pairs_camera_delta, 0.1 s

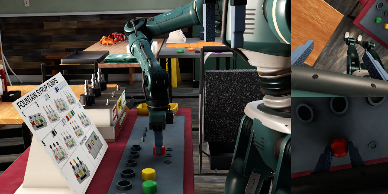R 40 153 1365, 3 97 23, 8 -23 97, 35. L 144 -110 840, 3 97 23, -26 -21 94, 110. Base. Camera 499, -3 -97 -23

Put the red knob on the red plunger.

R: position x=-20 y=-42 z=+12 rotation rx=+0.0 ry=+0.1 rz=-0.1 grip=-35 | L: position x=+0 y=+0 z=+0 | base forward=+0 left=+0 turn_left=+0.0
